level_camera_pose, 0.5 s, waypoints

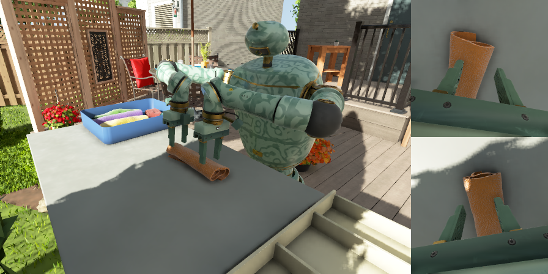R -100 363 813, -6 100 -4, 68 7 73, 48. L 17 359 676, -6 100 -5, -74 -8 -67, 52. Base. Camera 1232, 0 39 92, 100 -1 0
R475591453494600496568507573048 L504590419494600495426492433052 B500500500

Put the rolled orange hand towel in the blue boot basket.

R477589455483598488567520572052 L507588421484598487428479434052
